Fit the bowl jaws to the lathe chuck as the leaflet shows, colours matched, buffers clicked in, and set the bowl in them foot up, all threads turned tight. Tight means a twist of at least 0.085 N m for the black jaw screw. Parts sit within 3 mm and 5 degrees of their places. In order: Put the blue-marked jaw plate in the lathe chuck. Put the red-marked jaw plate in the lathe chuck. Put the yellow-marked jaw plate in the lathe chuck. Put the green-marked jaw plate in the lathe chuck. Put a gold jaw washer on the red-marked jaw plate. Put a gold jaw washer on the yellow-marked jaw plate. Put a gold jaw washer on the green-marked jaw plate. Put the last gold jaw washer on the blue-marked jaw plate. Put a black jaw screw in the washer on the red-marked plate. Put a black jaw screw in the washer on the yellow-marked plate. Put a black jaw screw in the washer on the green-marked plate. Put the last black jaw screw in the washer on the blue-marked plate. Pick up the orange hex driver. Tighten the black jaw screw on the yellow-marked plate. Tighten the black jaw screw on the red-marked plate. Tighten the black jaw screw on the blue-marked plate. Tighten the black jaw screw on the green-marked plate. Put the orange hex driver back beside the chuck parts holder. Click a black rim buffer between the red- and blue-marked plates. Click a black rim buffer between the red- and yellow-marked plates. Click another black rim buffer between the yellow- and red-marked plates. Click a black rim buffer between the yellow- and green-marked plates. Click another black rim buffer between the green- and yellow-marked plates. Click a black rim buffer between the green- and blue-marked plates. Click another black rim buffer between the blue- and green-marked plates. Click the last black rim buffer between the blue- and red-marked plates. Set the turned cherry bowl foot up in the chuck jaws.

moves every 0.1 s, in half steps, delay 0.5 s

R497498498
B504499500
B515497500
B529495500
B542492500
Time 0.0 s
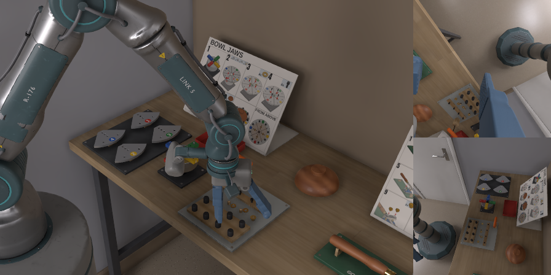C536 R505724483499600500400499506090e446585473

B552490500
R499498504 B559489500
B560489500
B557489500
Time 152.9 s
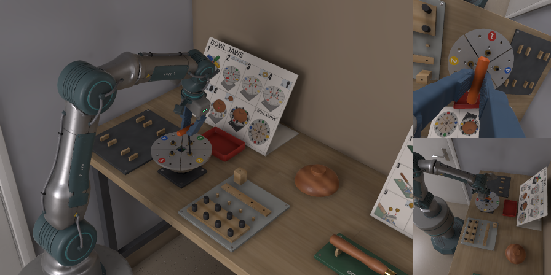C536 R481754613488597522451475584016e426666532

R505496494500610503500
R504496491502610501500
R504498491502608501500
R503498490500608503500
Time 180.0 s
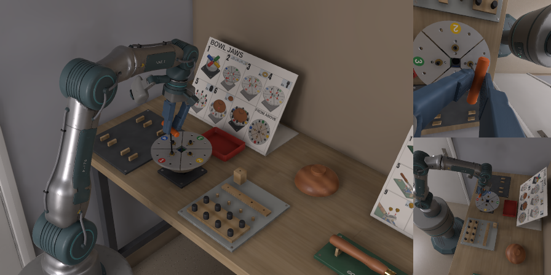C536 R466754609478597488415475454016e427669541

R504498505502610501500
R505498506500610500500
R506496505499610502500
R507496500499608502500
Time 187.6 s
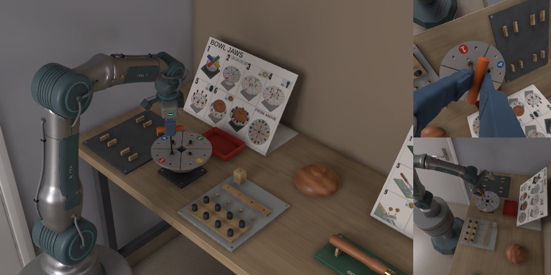C536 R468754614502597525508475597016e414663523

R503498490500608503500
R501498491500596503500
R499496492502576501500
R499492494502532501500
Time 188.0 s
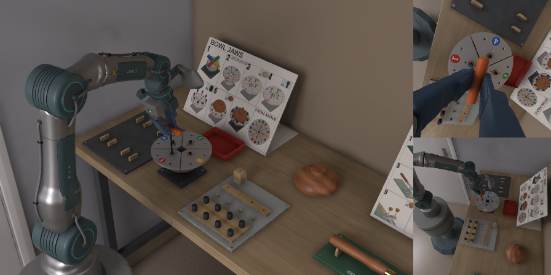C536 R470754613517597517567476570016e413663523

R498486499500486500500
R496484502501454498500
R495490504501436498500
R495496504500418500500
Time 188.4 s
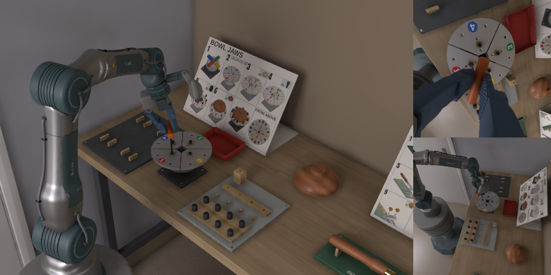C536 R471754611524597499597476497016e415664530

R495496504500402500500
R493496502501394498500
R492496501501394498500
R488498499500394500500
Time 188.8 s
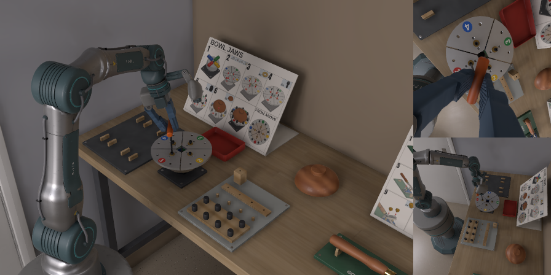C536 R471752612524597503596476510016e413663527

R488498499500394500500
R490496497500392500500
R489496495500388500500
R489498492500386500500
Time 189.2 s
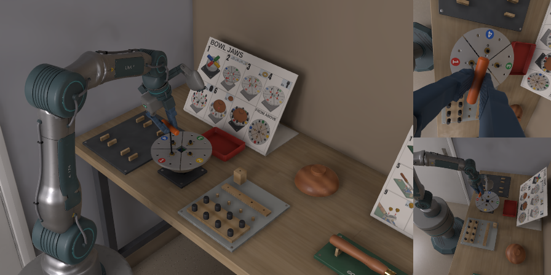C536 R470752613516597518565476572016e412663522

R487498491500384500500
R489498487498384499500
R491498486498384499500
R493498485497384500500
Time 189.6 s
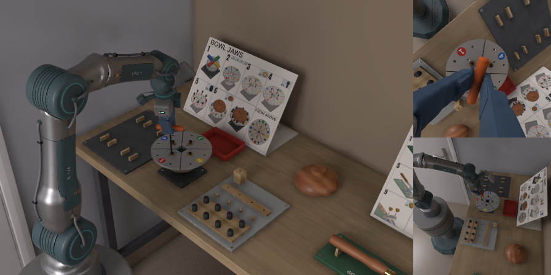C536 R468752613501597524505476597016e414663523

R496498485497384500500
R499498484498384499500
R499496484500384500500
R502496484498384499500
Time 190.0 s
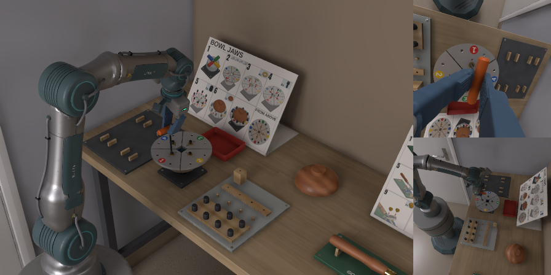C536 R466752611481597515424476560016e421665530

R505498486498384499500
R507498490498384499500
R509498491498386499500
R508496493500386497500
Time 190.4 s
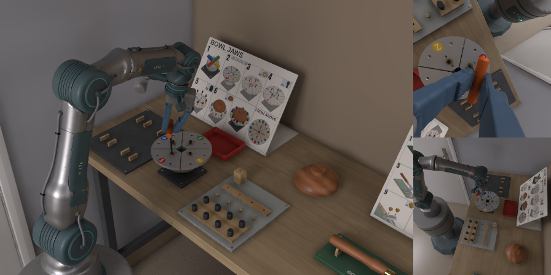C536 R466752608477597496405476481016e425667537

R508496496500384497500
R507496498500390497500
R507496500500410497500
R503496500500436497500
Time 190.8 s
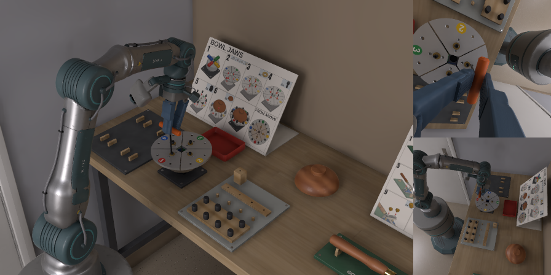C536 R467752606486597481444476421016e425668541

R501496498501468498500
R500496497500490500500
hold
hold
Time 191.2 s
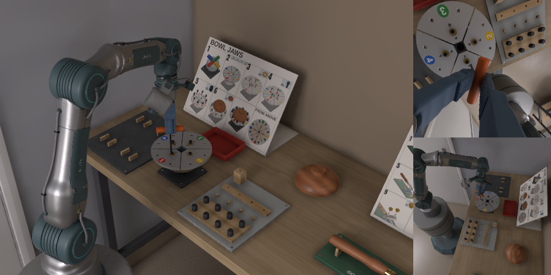C536 R469752605507597477529476407016e420667538

R496500512
R496502522500500497500
R499504519
R499504504
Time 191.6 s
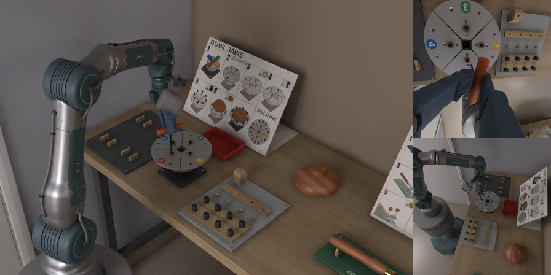C536 R470751605512597479548476416016e419666537

R498506496
R498508496502506501500
R495504496500528500500
R494500495499554502500
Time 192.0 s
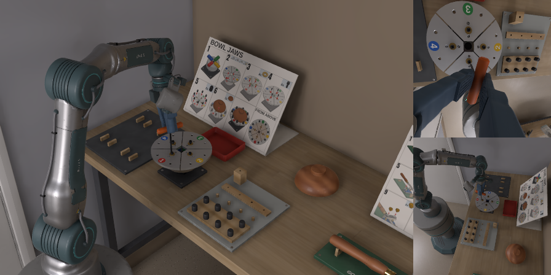C536 R470752609513597478548475416016e420667540

R491498496499582502500
R489498495502600501500
R488498496502608501500
R487498498502610501500
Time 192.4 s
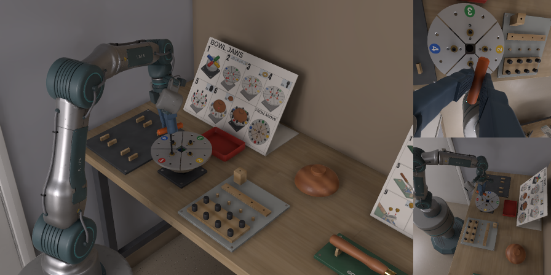C536 R470754609513597479546475415016e420667540

R487498501500610500500
R488498503500610500500
R489498505500610500500
R491498506502610501500
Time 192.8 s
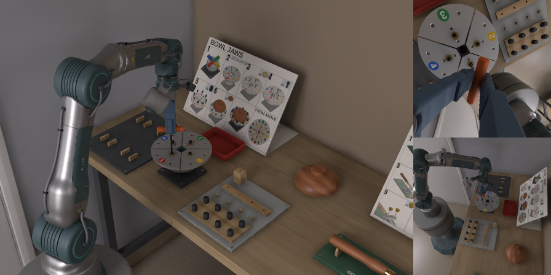C536 R469754608499597475495475403016e423669544

R492498507502610501500
R497498508499610502500
R499498509499610502500
R500498507500610500500
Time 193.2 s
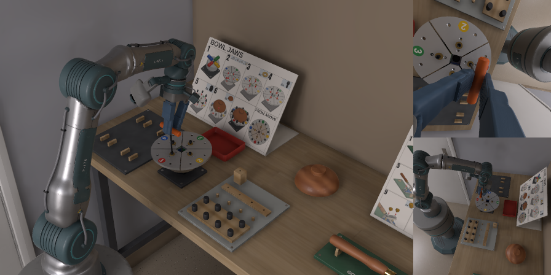C536 R466754609480597486420476446016e426669541

R501498506500608500500
R504498505500608500500
R505498504499610502500
R506498502499610502500
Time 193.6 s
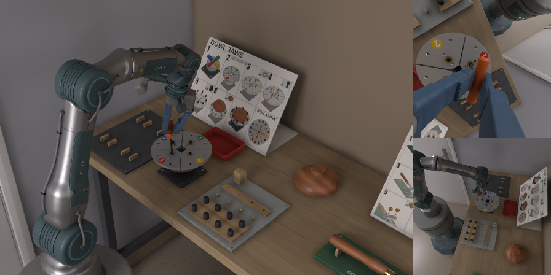C536 R465754611476597503404476512016e425667536

R507498500499610502500
R506498499499610502500
R505498496502608501500
R506498495502604501500
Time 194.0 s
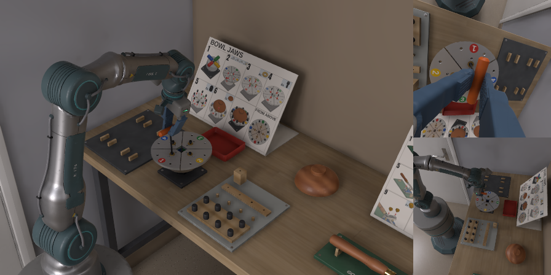C536 R467754613488597521450475583016e418664527

R505498494500604503500
R505498494499604504500
R503498492500606503500
R503498490502608501500
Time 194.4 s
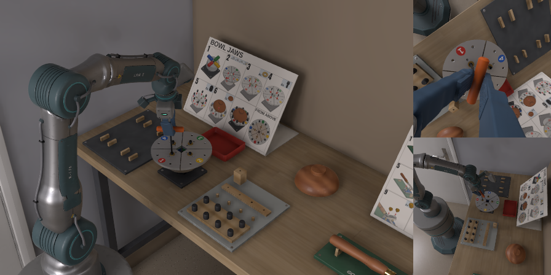C536 R469754614507597523527476593016e413663523

R500498490502596501500
R499498492502574501500
R498492496500532503500
R497486500502486501500
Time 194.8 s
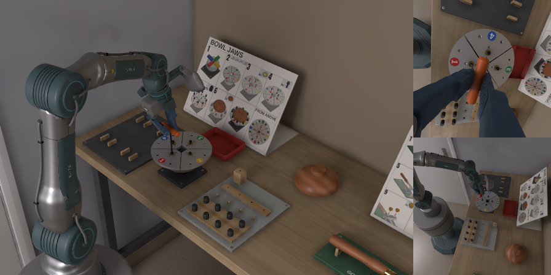C536 R470754613521597512585476547016e413663526

R496486502500454500500
R496490502500438500500
R496496502500418500500
R495496504501402498500
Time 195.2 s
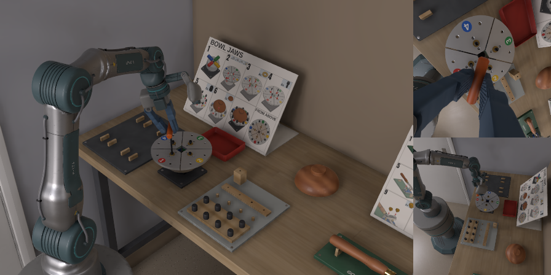C536 R471754611525597498597475492016e415664530

R490496503501394498500
R490496503501394498500
R490496500500394500500
R490496497500394500500
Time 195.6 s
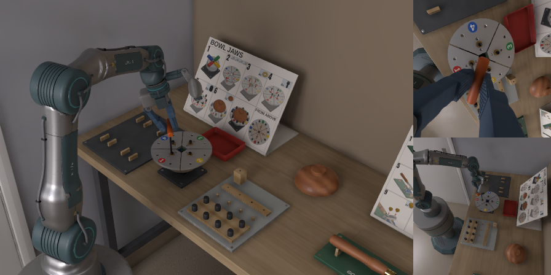C536 R471753612523597505594476524016e413663526

R488498496500392500500
R489498495500388500500
R489498492500386500500
R490496490500384500500
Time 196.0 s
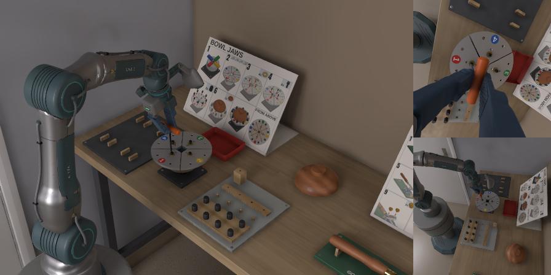C536 R469752613513597520551476583016e412663522

R489498487498384499500
R491498486498384499500
R493498485497384500500
R496496485499384502500
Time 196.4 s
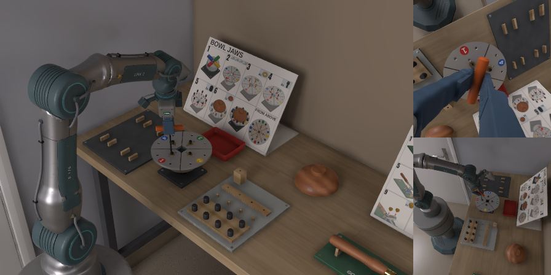C536 R467752612494597523475476594016e416663525

R499498484497384500500
R499498484498384499500
R502498487498384499500
R505496486498384499500
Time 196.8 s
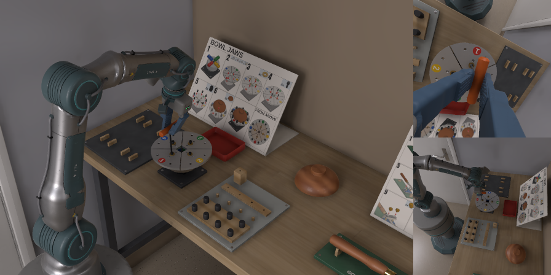C536 R466752610480597513418476552016e421665530

R508496489498384499500
R507496490500384497500
R508498493500386497500
R508496496500386497500
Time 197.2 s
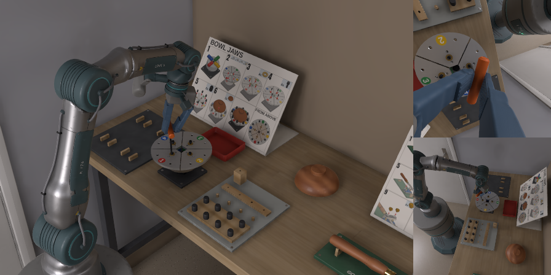C536 R466752607478597491411476461016e425668539

R508496499498392499500
R506496499498408499500
R503496500501434498500
R501496498501468498500
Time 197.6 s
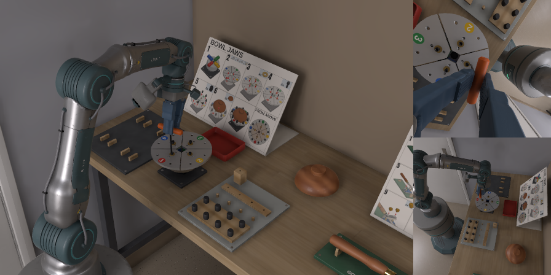C536 R468752606490597478461476411016e424668541

hold
hold
R498498499500500500500
hold
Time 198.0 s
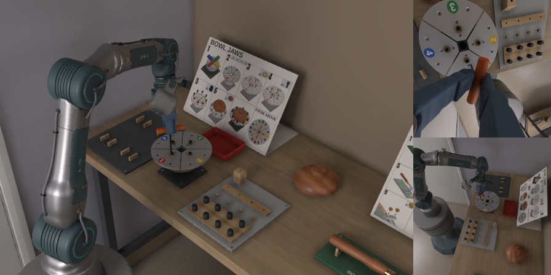C536 R470752605508597477535476410016e420667539

R498498503
R497498515
R497500520498498499500
R498504513
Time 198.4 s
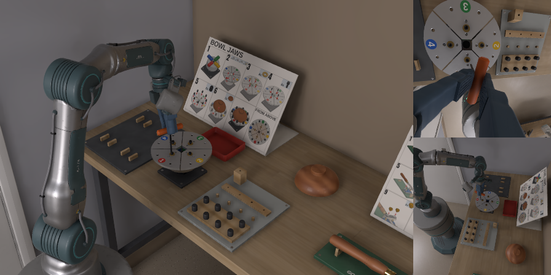C536 R470752606512597479548476415016e419666537

R499506502
R498506496
R498506496501510498500
R495504496501536498500
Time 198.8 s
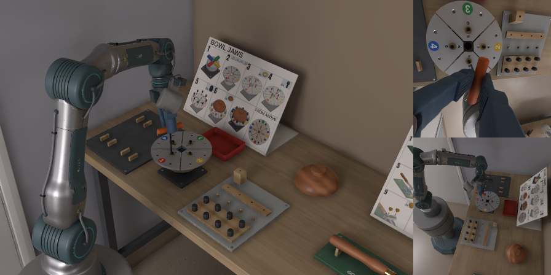C536 R470752608512597478548475416016e420667540

R492500494502564501500
R491498496500588503500
R488498496500604503500
R487498498502610501500
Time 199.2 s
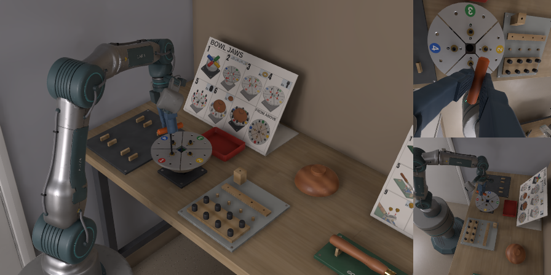C536 R470754609513597478546475415016e420668540

R486498499502610501500
R487498501502608501500
R489498505500608503500
R491498506500610500500
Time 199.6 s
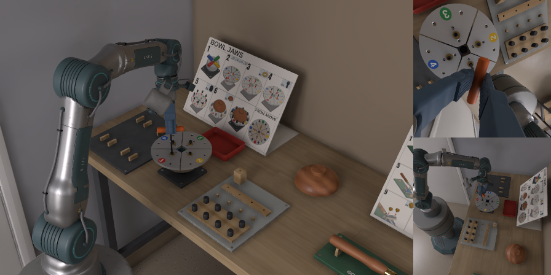C536 R468754608497597475489475404016e424669544

R491498506500610500500
R492498507500610500500
R495498506502610501500
R497498508499610502500
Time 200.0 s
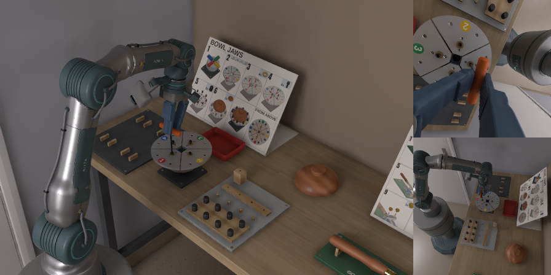C536 R467754609482597483429476434016e426669543

R500498507499610502500
R502498507499608502500
R504498505500608500500
R505498504499610502500
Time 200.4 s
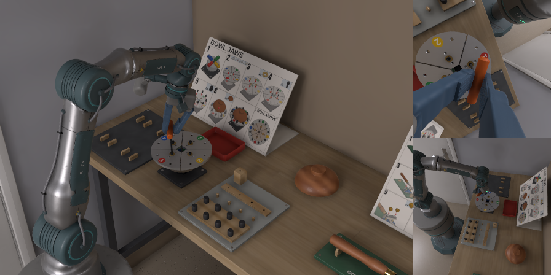C536 R465754611476597505404476517016e424667535

R506498502499610502500
R506498499499610502500
R505498496499608502500
R505498496499606502500
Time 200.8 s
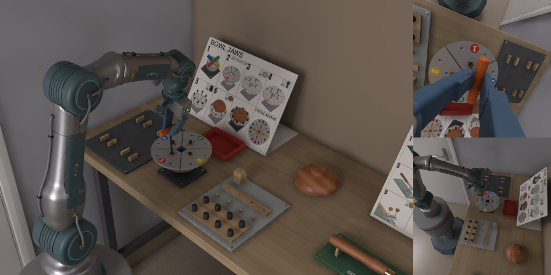C536 R466754613484597519439475575016e420665530

R506498495500604503500
R505498494502604501500
R503498492502606501500
R501498491500608503500
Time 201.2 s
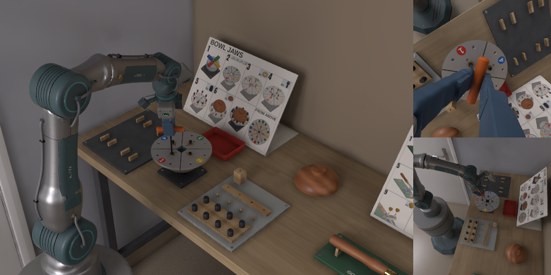C536 R468754614506597524522476594016e414663523

R503498490500604503500
R500498490500590503500
R499498492500570503500
R496498495500540500500
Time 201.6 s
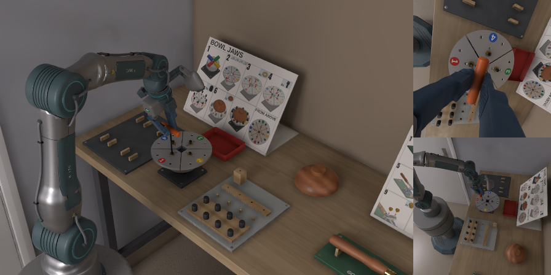C536 R470754613520597515577475559016e413663524

hold
R497498498
hold
hold
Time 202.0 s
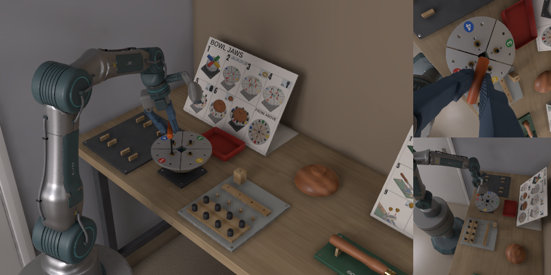C536 R471754611524597499597476496016e414664529

R496498499500490500500
R497496500500474500500
R497490500500474500500
R498482499
R497480500500482500500
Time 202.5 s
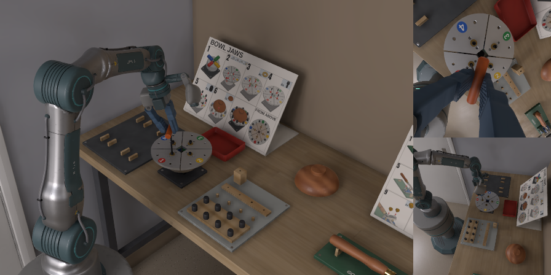C536 R471754611524597497596476486016e415664531

R497486500500464500500
R497490500500442500500
R496492502500424500500
R495492504501414498500
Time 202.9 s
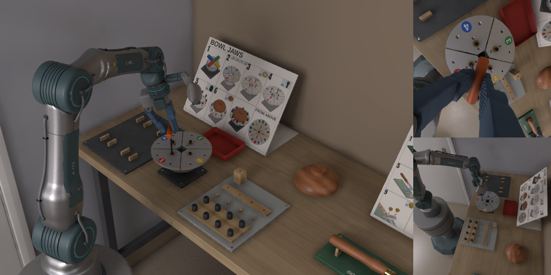C536 R471754611524597500597476498016e414664530

R495494504501410498500
R496494502501408498500
R496494502500408500500
R495496504500408500500
